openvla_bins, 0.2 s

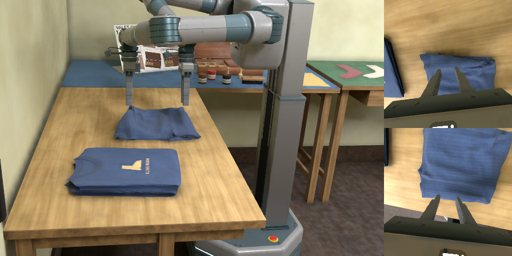R -30 -113 1890, -3 97 24, -15 -24 96, 50. L -259 -110 1846, -4 97 24, -14 -24 96, 44. Base. Camera 710, 5 -93 -37

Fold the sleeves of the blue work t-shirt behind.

135 142 110 137 128 129 100 125 142 108 136 128 130 87 128 128 128
